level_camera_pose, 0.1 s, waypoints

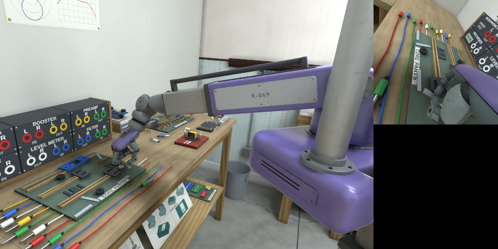R -195 430 777, 10 99 0, -83 9 -55, 0, tips 18 38 104, 20 55 103, 7 32 73, -8 29 67, -17 31 59. Base. Camera 466, 2 32 95, 100 -5 0
R451608444510599500417509445000t500500500i500500500m500500500r500500500l500500500 B500500500

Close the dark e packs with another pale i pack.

R445608438515599497423509437000t500503497i500498498r500500499l500500501
